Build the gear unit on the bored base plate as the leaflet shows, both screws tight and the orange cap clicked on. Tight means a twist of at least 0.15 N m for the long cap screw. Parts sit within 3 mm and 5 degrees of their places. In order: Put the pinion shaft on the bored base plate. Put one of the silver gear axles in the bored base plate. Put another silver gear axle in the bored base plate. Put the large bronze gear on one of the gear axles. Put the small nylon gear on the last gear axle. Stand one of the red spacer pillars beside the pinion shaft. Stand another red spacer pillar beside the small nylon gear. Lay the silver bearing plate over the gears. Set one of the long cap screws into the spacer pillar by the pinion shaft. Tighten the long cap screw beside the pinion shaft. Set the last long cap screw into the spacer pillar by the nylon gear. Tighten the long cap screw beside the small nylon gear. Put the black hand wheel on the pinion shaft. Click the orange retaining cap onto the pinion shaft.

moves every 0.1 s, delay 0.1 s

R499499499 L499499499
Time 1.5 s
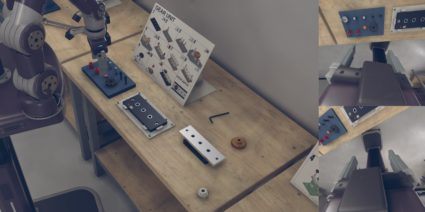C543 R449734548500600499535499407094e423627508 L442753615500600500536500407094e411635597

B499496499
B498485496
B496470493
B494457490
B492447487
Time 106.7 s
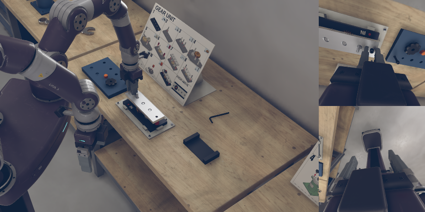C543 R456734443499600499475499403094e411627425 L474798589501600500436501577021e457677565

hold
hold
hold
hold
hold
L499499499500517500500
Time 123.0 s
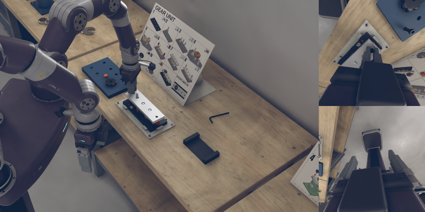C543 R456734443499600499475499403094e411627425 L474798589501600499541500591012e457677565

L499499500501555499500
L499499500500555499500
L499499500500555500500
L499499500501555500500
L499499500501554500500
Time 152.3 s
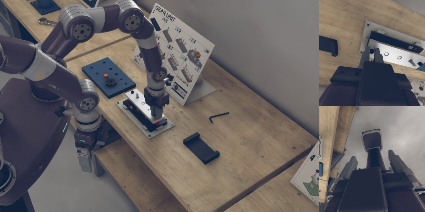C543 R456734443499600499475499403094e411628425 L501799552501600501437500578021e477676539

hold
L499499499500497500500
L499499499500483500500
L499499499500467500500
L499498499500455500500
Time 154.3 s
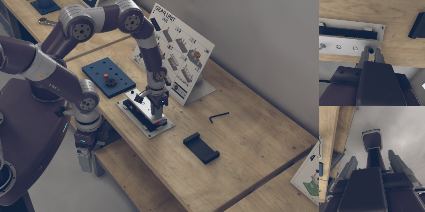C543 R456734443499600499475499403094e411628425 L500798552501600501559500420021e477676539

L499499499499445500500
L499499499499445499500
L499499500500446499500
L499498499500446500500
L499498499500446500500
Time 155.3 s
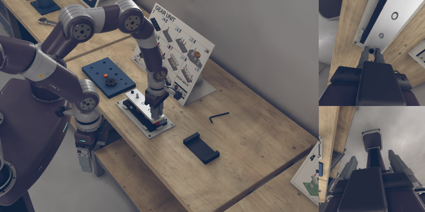C543 R456734443499600499475499403094e411628425 L501799552500600500548500587021e477676540

L499498499500452500500
L498498499500459500500
L499499499500475500500
hold
hold
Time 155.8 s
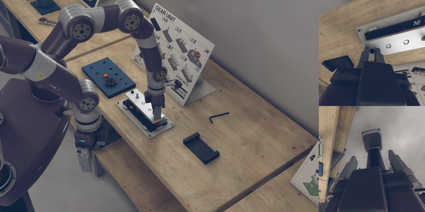C543 R456734443499600499475499403094e411628425 L501799552500600500482500598021e477676540

L499498500501501500479
hold
L499499499500500500500
hold
hold
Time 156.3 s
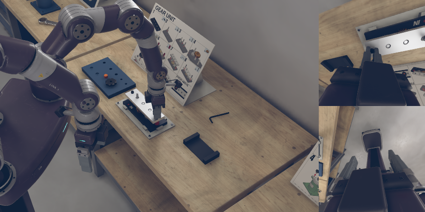C543 R456734443499600499475499403094e411628425 L501798552500600500482500598012e477676540

hold
L499499499500517500500
L499499499500534500500
L499499499500546500500
L499499499500551500500
L499499499500554500500
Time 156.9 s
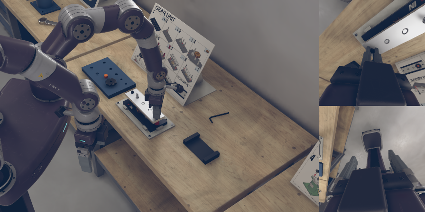C543 R456734443499600499475499403094e411628425 L501799552500600501533499594012e477676539

L499499499500554500500
L499499499500554500500
L499499499500554500500
L499499499500555500500
L499499499500554500500
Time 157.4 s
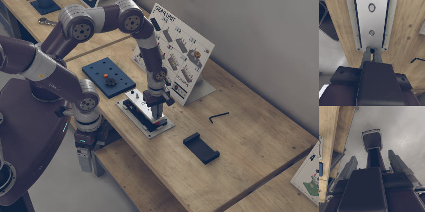C543 R456734443499600499475499403094e411628425 L501799552500600500594499534012e477676540

L499499499500555500500
L499499499500554500500
L499499499500554500500
L500499499501554500500
L500499499501555500500
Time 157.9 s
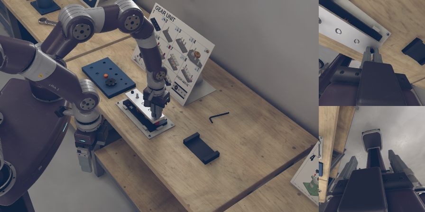C543 R456734443499600499475499403094e411628425 L500799552500600500579500439012e477676540

L500499499500555500500
L500499499500555500500
L500499499500554500500
L500499499500554500500
L500499499500554500500
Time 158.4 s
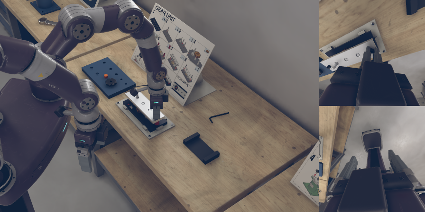C543 R456734443499600499475499403094e411628425 L500799552500600500491500400012e477676540

L500499499500555500500
L500499498500555500500
L500499498500554500500
L500499498500554499500
L500499498500554499500
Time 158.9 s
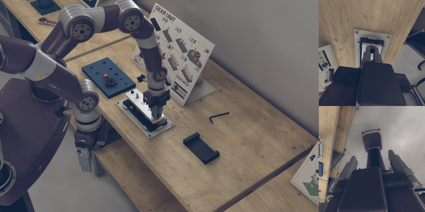C543 R456734443499600499475499403094e411628425 L500799552500600500412500453012e477676540

L500499498500555500500
L499499498500555500500
L499499498500554500500
L499499498500549500500
L499499498500541500510
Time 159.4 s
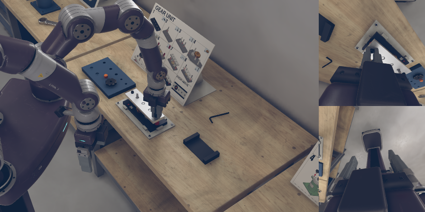C543 R456734443499600499475499403094e411628425 L501799552500600500413500549012e477676540

L499499498500524500500
hold
L499499499500501499500
L499499500500497499500
L498499500500483500500
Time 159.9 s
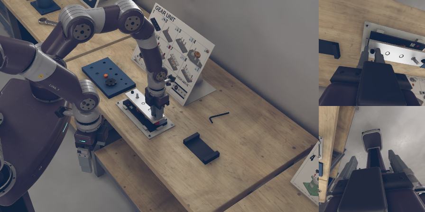C543 R456734443499600499475499403094e411628425 L501799552501600501438500578022e477676539

L498498499500467500500
L499498499500455500500
L499499499500449500500
L499499499500446500500
L499499499500446500500
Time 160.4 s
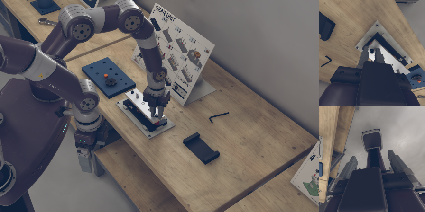C543 R456734443499600499475499403094e411628425 L501799552501600501404500528022e477676539

L499499500500446500500
L498499500500446500500
L498498499500445499500
L499498499500445499500
L499499499499446500500
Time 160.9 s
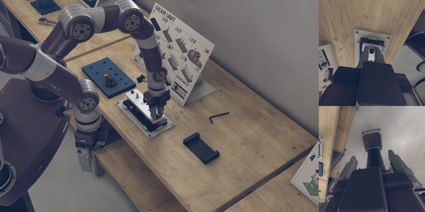C543 R456734443499600499475499403094e411628425 L501799552501600501431501427022e477676539

L499499499499446500500
L499499499500445500500
L499499499500445500500
L499499499500446500500
L499498500500446500500
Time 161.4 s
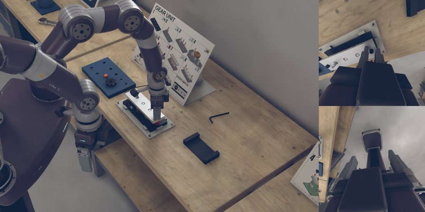C543 R456734443499600499475499403094e411628425 L501799552500600500524500403022e477676539

L499498500500445500500
L499499499500446499500
L499499499500446499500
L499499499500445500500
L499498499500446500500
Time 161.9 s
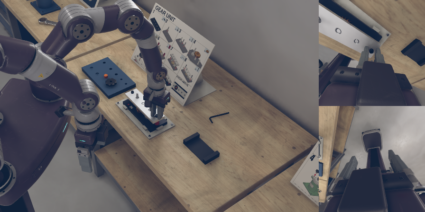C543 R456734443499600499475499403094e411628425 L501799552501600501591500458022e477676539

L499499499500446499500
L499499499500446499500
L498499500500445500500
L499498500500445500500
L499498499500446499500
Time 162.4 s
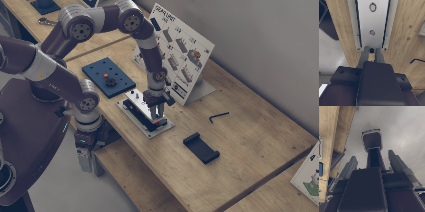C543 R456734443499600499475499403094e411628425 L501799552500600501584500554022e477676539

L499499499500446499500
L499499499500447500500
L499499499500451500500
L499499499500459499500
L499499500500475499500
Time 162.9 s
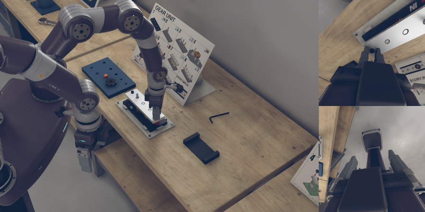C543 R456734443499600499475499403094e411628425 L501799552500600500496500600022e476676539

L499498500500491500500
hold
L499499499500501500478
hold
L499499499500500500500
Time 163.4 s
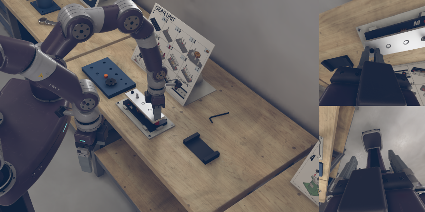C543 R456734443499600499475499403094e411628425 L501798552501600500482500598011e476676539

hold
hold
hold
L499499499500517500500
L499499499500534500500
L499499499500546500500
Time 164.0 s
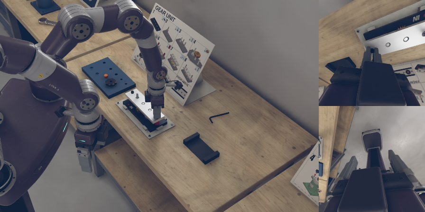C543 R456734443499600499475499403094e411628425 L501798552500600500498500600011e476676539

L499499499500551500500
L499499499500554500500
L499499499500554500500
L499499499500554500500
L499499499501555500500
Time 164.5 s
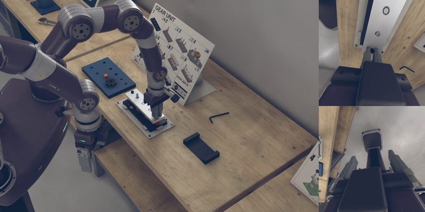C543 R456734443499600499475499403094e411628425 L501798552500600500580500560011e476676539

L499499499501555500500
L499499499500555500500
L499499499500554500500
L499499499500554500500
L499499499500555500500
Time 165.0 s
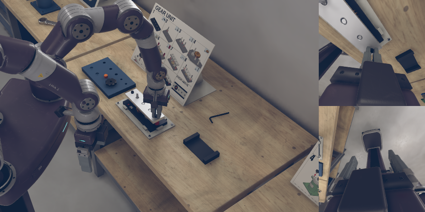C543 R456734443499600499475499403094e411628425 L500798552501600500590500456011e476676539

L500499499500554500500
L500499499500554500500
L500499499500554500500
L500499499501554500500
L500499499501555500500
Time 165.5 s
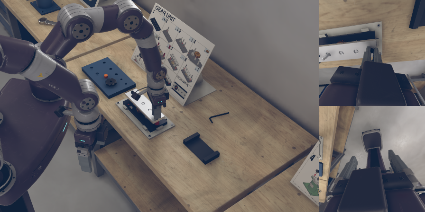C543 R456734443499600499475499403094e411628425 L500799552501600500512500401011e476676539

L500499499500555500500
L500499499500555500500
L500499499500554500500
L500499499500554500500
L500499498501554500500
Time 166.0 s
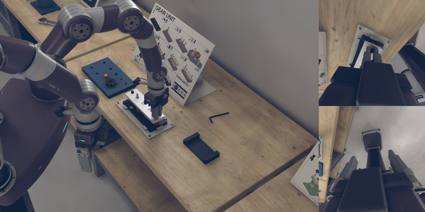C543 R456734443499600499475499403094e411628425 L500799552500600500430500429011e476676540

L500499498501555500500
L500499498500554500500
L499499498499554500500
L499499498500554500500
L499499498500554500500
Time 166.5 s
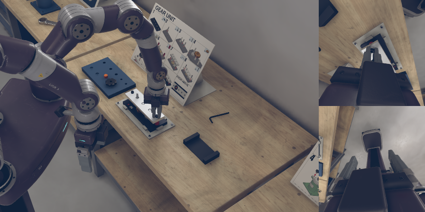C543 R456734443499600499475499403094e411628425 L500799552500600501402500521011e477676539

L499499498500549500500
L499499498500541500511
L499499498500525500500
L499499499499507500500
L499499500499484500500
